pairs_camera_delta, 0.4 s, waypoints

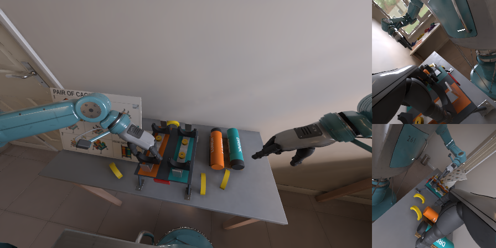R 259 103 363, 0 69 73, -98 -15 14, 63, tips 15 -6 125, 15 100 126, 6 44 74. L -133 111 441, 2 68 73, -98 -11 13, 55, tips 16 3 125, 16 -89 128, 7 -45 62. Base. Head 8 47. Camera 1327, 0 -69 -73

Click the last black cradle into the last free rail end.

R: position x=+0 y=+0 z=+0 grip=-1 thumb thumb_x=+0 thumb_y=+0 thumb_z=+0 index index_x=+0 index_y=+0 index_z=+0 middle middle_x=+0 middle_y=+0 middle_z=+0 | L: position x=-1 y=+11 z=+12 rotation rx=+0.1 ry=-0.3 rz=+0.3 grip=-15 thumb thumb_x=+2 thumb_y=-40 thumb_z=-2 index index_x=+1 index_y=+28 index_z=-1 middle middle_x=+0 middle_y=+0 middle_z=+0 | base forward=+0 left=+0 turn_left=+0.0
